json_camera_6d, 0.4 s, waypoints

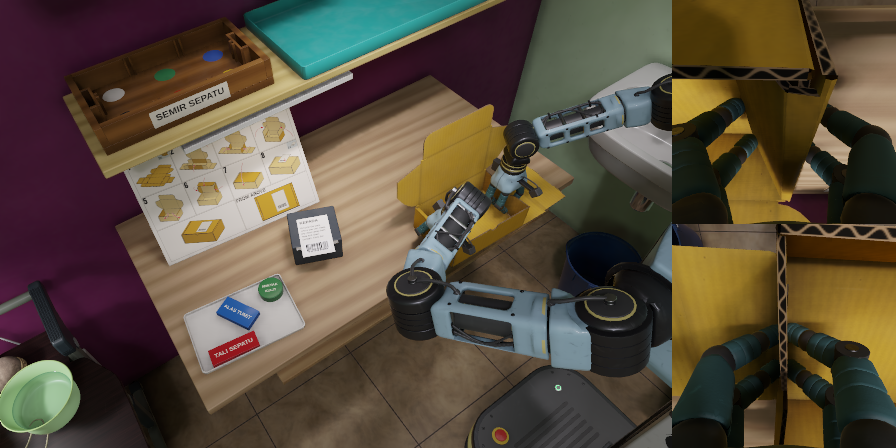R 429 -52 1308, 5 63 78, -82 47 -33, 0, tips 17 -6 130, 19 6 130, -19 5 129, -19 -7 130. L 236 25 1239, -17 31 94, -84 45 -30, 49, tips 19 25 131, 19 -40 131, -19 -32 132, -19 15 131. Base. Camera 1786, -5 -62 -78
{"right": {"position": [0.429, -0.052, 1.308], "rotation": [0.573, 0.619, -0.537, -0.818, 0.475, -0.325], "gripper": 0.000, "thumb": [0.017, -0.006, 0.130], "index": [0.019, 0.006, 0.130], "middle": [-0.019, 0.005, 0.129], "ring": [-0.019, -0.007, 0.130]}, "left": {"position": [0.236, 0.025, 1.239], "rotation": [0.511, 0.839, -0.186, -0.843, 0.447, -0.299], "gripper": 0.049, "thumb": [0.019, 0.025, 0.131], "index": [0.019, -0.040, 0.131], "middle": [-0.019, -0.032, 0.132], "ring": [-0.019, 0.015, 0.131]}, "base": [0.000, 0.000, 0.000]}

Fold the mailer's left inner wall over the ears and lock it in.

{"right": {"position": [0.431, -0.045, 1.317], "rotation": [0.576, 0.621, -0.532, -0.816, 0.479, -0.323], "gripper": 0.000, "thumb": [0.019, 0.014, 0.119], "index": [0.019, -0.023, 0.111], "middle": [-0.019, -0.023, 0.111], "ring": [-0.019, 0.021, 0.111]}, "left": {"position": [0.234, 0.025, 1.239], "rotation": [0.514, 0.837, -0.188, -0.840, 0.448, -0.305], "gripper": 0.000, "thumb": [0.019, 0.001, 0.123], "index": [0.019, -0.002, 0.121], "middle": [-0.019, 0.006, 0.117], "ring": [-0.019, -0.016, 0.113]}, "base": [0.000, 0.000, 0.000]}
